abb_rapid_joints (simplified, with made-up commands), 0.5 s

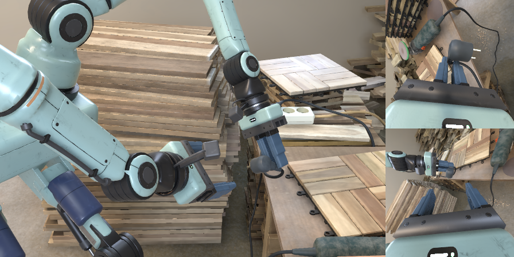R joints -10 55 13 99 77 33 61, 321 204 655, -3 91 -41, 83 -20 -52, 74. L joints 82 43 51 113 26 -3 -1, 327 416 568, 59 -12 -80, -80 1 -60, 15. Torso joints 146. Camera 740 -318 1112, -59 65 -49, 74 67 0
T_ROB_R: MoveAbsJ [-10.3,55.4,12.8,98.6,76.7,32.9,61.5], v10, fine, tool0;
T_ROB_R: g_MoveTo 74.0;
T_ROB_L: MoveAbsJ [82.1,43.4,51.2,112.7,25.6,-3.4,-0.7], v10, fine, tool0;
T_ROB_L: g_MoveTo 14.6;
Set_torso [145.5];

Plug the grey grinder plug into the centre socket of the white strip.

T_ROB_R: MoveAbsJ [-25.0,65.1,8.2,85.2,73.2,27.7,84.6], v200, fine, tool0;
T_ROB_R: g_MoveTo 71.0;
T_ROB_L: MoveAbsJ [93.8,52.0,63.1,115.0,31.1,1.5,5.6], v100, fine, tool0;
T_ROB_L: g_MoveTo 0.1;
